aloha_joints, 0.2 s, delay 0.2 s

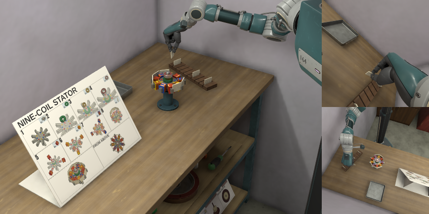R joints -33 48 52 92 47 -63 13, 307 -673 947, 1 -2 -100, 73 -68 2, 0, tips 15 37 124, 17 51 125, 6 44 64, -10 42 57, -22 41 52. Torso joints 785. Base. Camera 895 1049 1858, -25 -80 -55, -95 30 -1
[-0.574, 0.843, 0.905, 1.598, 0.818, -1.096, 0.235, 0.00, 0.015, 0.037, 0.124, 0.017, 0.051, 0.125, 0.006, 0.044, 0.064, -0.010, 0.042, 0.057, -0.022, 0.041, 0.052, 0.785, 0.000, 0.000, 0.000]

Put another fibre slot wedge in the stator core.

[-0.636, 0.814, 0.931, 1.790, 0.973, -1.126, 0.051, 0.00, 0.016, 0.046, 0.122, 0.018, 0.047, 0.123, 0.006, 0.044, 0.064, -0.011, 0.042, 0.057, -0.021, 0.041, 0.053, 0.785, 0.000, 0.000, 0.000]
